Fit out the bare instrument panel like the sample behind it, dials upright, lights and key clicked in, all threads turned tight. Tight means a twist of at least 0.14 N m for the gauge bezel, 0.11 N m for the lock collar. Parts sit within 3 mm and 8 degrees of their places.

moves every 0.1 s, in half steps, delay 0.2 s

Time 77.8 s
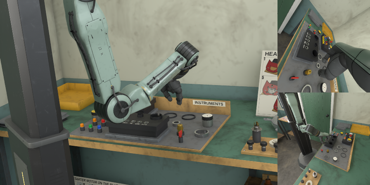C516 R523644690519595526431494572017t519531648i520582650m508553589r486548580e470614608

R507534501496482495500
R504520500498490496500
R502512499
R500506500
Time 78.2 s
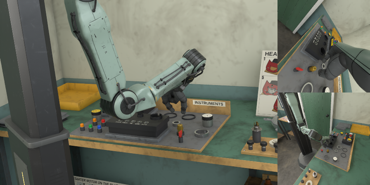C516 R525652690519595526420500559017t519531648i520582650m508553589r486548580e473613611

hold
hold
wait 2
R503514507500494500500
R505532515502490499500
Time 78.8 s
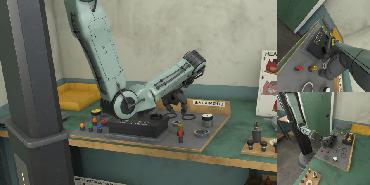C516 R525653690519595526420500560017t519531648i520582650m508553589r486548580e473613611

R506550519501488497500
R507560516501486497500
R504550509502490499500
R501536502t500502500i500499500
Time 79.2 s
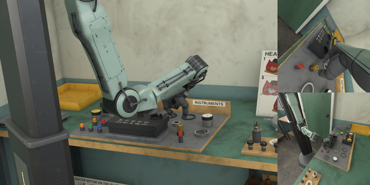C516 R526661694518594528415500553017t519531648i520582650m508553589r486548580e476612614

R499520498t500505500i500496500
R499510498t500508500i501492500
R500506500t500509500i501490500
Rt500503499i500497499r500500499
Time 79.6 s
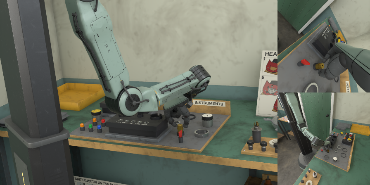C516 R526668694517594529414500551013t519534649i520579650m508553589r486548580e477612614

Rt501508498i501493498m500500497r500500497
Rt502513496i502488496m500500496r501500496
R500500500t502514496i502487496
Rt502515496i502487496m500500496r500500496
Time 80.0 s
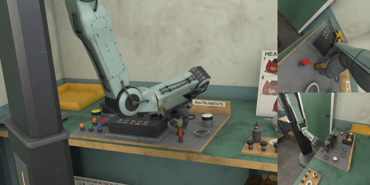C516 R526669694517594529414500551007t519538648i521575650m508553588r486548578e477612614

Rm500500496
R500494500m500500496r500500497
R500482500t502514496m500500496r500501497
R498462501
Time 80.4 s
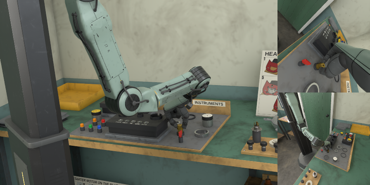C516 R526669694517594529414500551005t519539648i521574650m508553582r487548573e477612614

R495444502m500500497r500501497
R480428509m500500497r500501497
R464422518500502500500
R445432528m500501498r500501498
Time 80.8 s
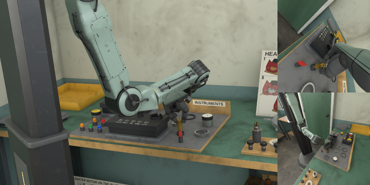C516 R524657695517594529414500551006t519539648i521574650m508553578r487550570e476612614

R429450537
R420468541501502502500m500501499r500502499
R416482543
R414494544500502500500
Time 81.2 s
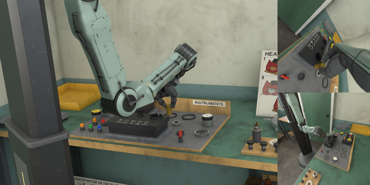C516 R512646702518594529414501552006t519539648i521574650m508554576r487551568e471613615

R415502541
R426506536
R441510530503500501500
R462512519
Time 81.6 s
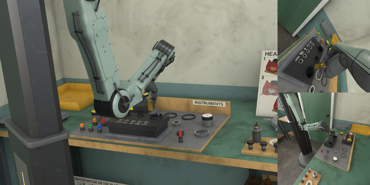C516 R493645711519594528415501553006t519539648i521574650m508554576r487552567e465613614

R480510509
R493508503
R498506501501500502500
hold
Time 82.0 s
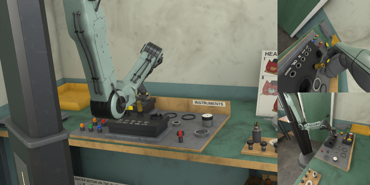C516 R486647715519594529415501553006t519539648i521574650m508554576r487552567e464614614

hold
hold
R500500500
hold
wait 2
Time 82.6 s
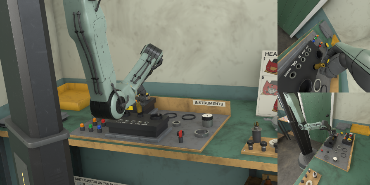C516 R486648715518594529415500553006t519539648i521574650m508554576r487552567e464614613

R503506501500506500500
R503512501500510500500
R500522500500508500500
R500528500
R500530500
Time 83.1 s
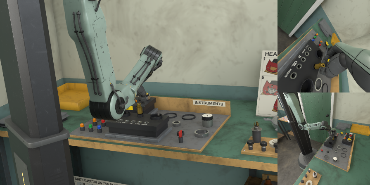C516 R486650715519594528418500558006t519539648i521574650m508554576r487552567e463614612

R499526498
R499518498
R500510500
hold
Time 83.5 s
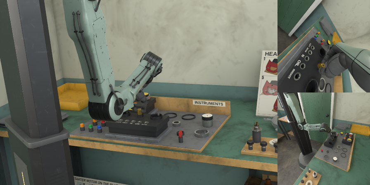C516 R486656715519594527418500558006t519539648i521574650m508554576r487552567e462614611

hold
Rt502511497i501490497
R502498499t501504499i501497499
Rt500499500i500501500
hold
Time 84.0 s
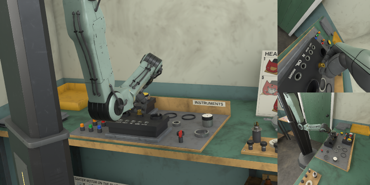C516 R486656715520594528418500558007t519539648i521575650m508554576r487552567e462614611

Rt500499500
Rt500499500i500501500
Rt500497500i500503500
Rt500493500i499506500m500499503r500498503
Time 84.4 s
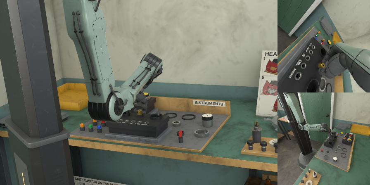C516 R486656715520594528418500558009t519537648i521576650m508554576r487552567e462614611

Rt500495500i499504500m500500507r500497507
Rm500500507r500497508
Rt500499500m500501505r500499507
R500492500m500500503r500500505
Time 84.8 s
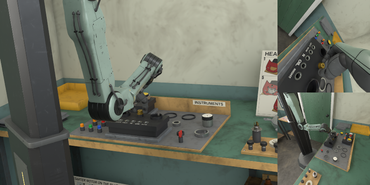C516 R486656715520594528418500558017t519531648i520582650m508554582r487549574e462614611

R502482499t500498500i499502500m500500503r500500504
R515470500t500495500i499505500
R534468503t500494500i499505500m500500503
R563482505501500502500
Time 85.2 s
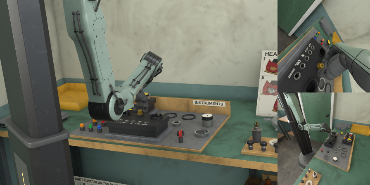C516 R487654715520594528418500558019t519530648i520583650m508554585r487549579e463614612

R590502507503500501500m500500502
R601516506503498501500m500499502
R598520505
R585522504501500502500
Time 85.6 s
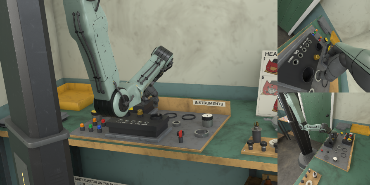C516 R505652716518594530418498557026t519525648i519587650m508553588r487549580e471612619

R569524503
R551524502
R534520503502500499500
R518514501
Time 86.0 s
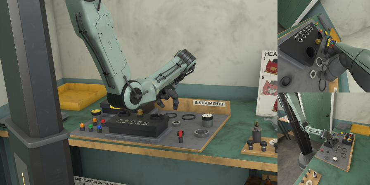C516 R521657717517594530418497557026t519525648i519587650m508553589r487549580e480609624

R506510499
R500506500
hold
hold
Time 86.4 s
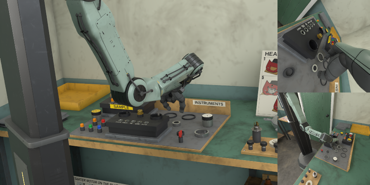C516 R523659717517594531418496557026t519525648i519587650m508553589r487549580e482608625

hold
hold
R502506505495500502500
R505512511489500505500
R505516515484500509500
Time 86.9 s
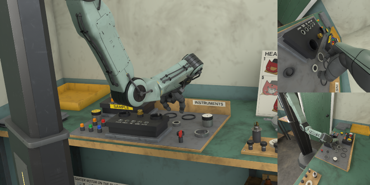C516 R523660718516594529418497557026t519525648i519587650m508553589r487549580e482608626

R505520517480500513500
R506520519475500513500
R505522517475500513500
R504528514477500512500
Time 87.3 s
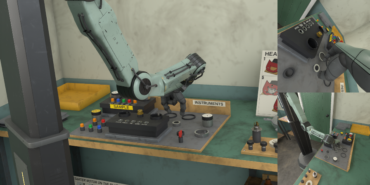C516 R524665721508599514418498557026t519525648i519587650m508553589r487549580e490601636

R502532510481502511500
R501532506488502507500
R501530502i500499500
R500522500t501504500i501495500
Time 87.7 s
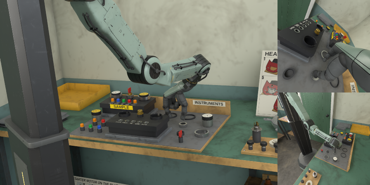C516 R524671723500600501418500558026t519525648i519587650m508553589r487549580e498592647

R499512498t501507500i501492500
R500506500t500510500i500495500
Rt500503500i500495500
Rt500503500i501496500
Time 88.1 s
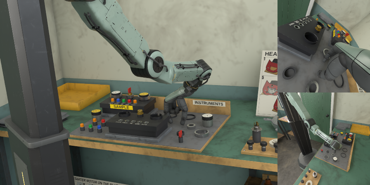C516 R524675722500600500418500558018t520530648i520581650m508553589r487549580e499591648

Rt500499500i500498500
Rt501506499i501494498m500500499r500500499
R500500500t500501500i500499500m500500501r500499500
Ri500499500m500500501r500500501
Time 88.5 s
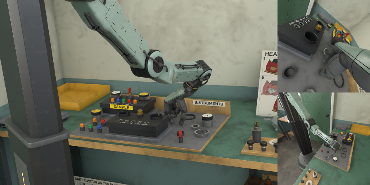C516 R524675723500600500418500558013t519533648i521578650m508553589r487549580e499591648

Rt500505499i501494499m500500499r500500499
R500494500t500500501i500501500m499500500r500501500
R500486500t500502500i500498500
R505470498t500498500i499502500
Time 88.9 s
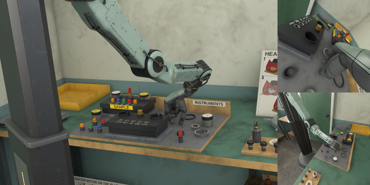C516 R524675723500600500418500558006t520537648i522573649m508553589r487548579e499591648

R511452495501504497500t500494500i499506500
R526444489507510495500t500489500i499512500r500499500
R541446480511518491500t500490501i499512501
R552448475517524488500t500494500
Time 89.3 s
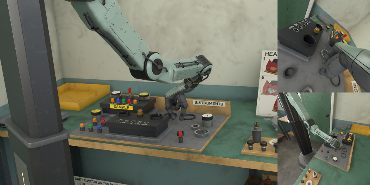C516 R527666722502600502421500561016t520531648i521579649m507553590r487549580e496595643

R557450475519528488500i499503500
R559450474521530489500
R559452474523530488500
R557456475521528489500
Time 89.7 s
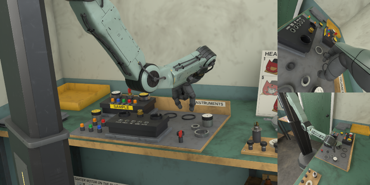C516 R538655717512599513432498574025t520526648i520587650m507553590r487548580e493602631

R551460478518522492500
R543468483514516496500
R534476487509510496500
R523484492505506498500
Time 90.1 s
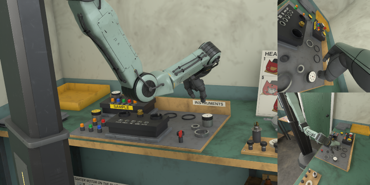C516 R551645712522594525448489585025t520526648i520587650m507553590r487548580e491605624

R514490496504504498500
R507494497
hold
hold
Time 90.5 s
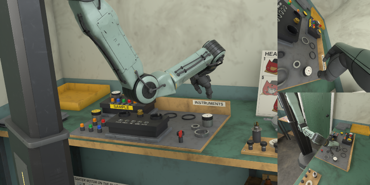C516 R555642711524593527451487586025t520526648i520587650m507553590r487548580e491605623

hold
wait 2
R494508496499496498500
R484520489497490497500
R472536482494480496500
